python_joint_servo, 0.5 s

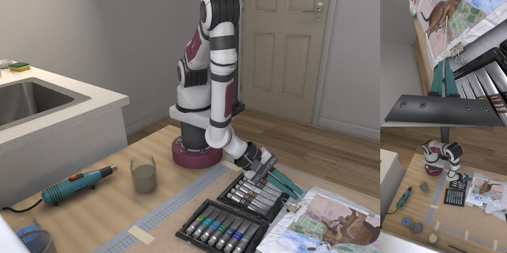R joints -56 47 141 -41 -64 -99, 34 352 34, -39 67 -63, 56 -38 -74, 5. Camera 620 551 518, -66 -61 -44, -66 75 -6
arm.servo_j([-0.976, 0.819, 2.468, -0.717, -1.118, -1.726])
arm.gripper.move(0.005)

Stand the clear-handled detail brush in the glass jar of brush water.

arm.servo_j([-0.941, 0.719, 2.489, -0.819, -1.082, -1.616])
arm.gripper.move(0.000)
